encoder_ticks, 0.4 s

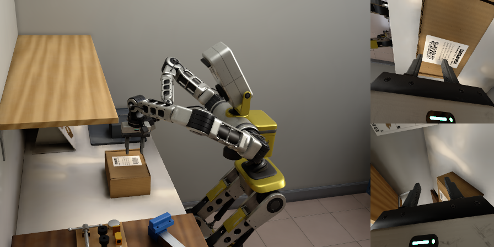R joints 130 45 -126 133 29 -58 13, 500 -120 944, 90 21 -37, -36 -9 -93, 60. L joints 123 10 -114 72 124 -84 -38, 496 34 924, 4 0 -100, 100 -2 4, 48. Torso joints 238. Base. Camera 784 1537 1779, -28 -86 -43, -96 28 7
3523,2559,611,3563,2380,1391,2197,60,3442,2161,749,2865,3463,1093,1617,48,238,0,0,2048

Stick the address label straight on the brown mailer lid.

3524,2559,611,3562,2381,1392,2196,60,3506,2221,750,2818,3491,999,1528,110,238,0,0,2048
